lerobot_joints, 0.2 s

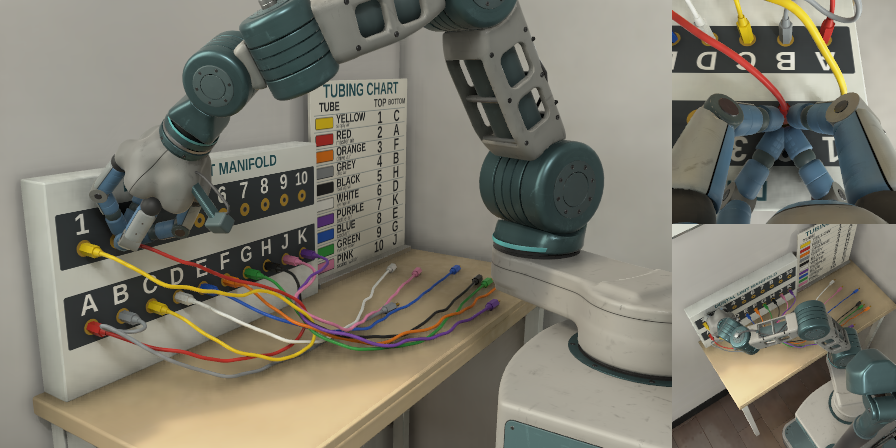R joints 25 -89 23 95 47 29 -16, 607 252 1022, 70 -1 -71, 51 71 49, 4, tips 0 -14 155, 16 0 156, 0 9 153, -9 0 153. Torso joints 561. Camera -70 745 1212, 58 -79 -23, -81 -59 -1
{"j1.pos": 24.8, "j2.pos": -89.3, "j3.pos": 22.8, "j4.pos": 95.3, "j5.pos": 46.8, "j6.pos": 29.4, "j7.pos": -16.2, "grip.pos": 2, "thumb_x.pos": 0.0, "thumb_y.pos": -13.9, "thumb_z.pos": 155.0, "index_x.pos": 16.5, "index_y.pos": 0.0, "index_z.pos": 156.2, "middle_x.pos": 0.0, "middle_y.pos": 8.7, "middle_z.pos": 152.9, "ring_x.pos": -8.6, "ring_y.pos": 0.0, "ring_z.pos": 152.5, "t1.pos": 561.4}

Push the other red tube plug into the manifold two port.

{"j1.pos": 24.7, "j2.pos": -87.6, "j3.pos": 23.8, "j4.pos": 94.2, "j5.pos": 46.1, "j6.pos": 27.9, "j7.pos": -17.1, "grip.pos": 0, "thumb_x.pos": 0.0, "thumb_y.pos": 4.9, "thumb_z.pos": 143.5, "index_x.pos": -15.7, "index_y.pos": 0.0, "index_z.pos": 134.0, "middle_x.pos": 0.0, "middle_y.pos": -14.8, "middle_z.pos": 135.6, "ring_x.pos": 14.4, "ring_y.pos": 0.0, "ring_z.pos": 136.2, "t1.pos": 561.4}
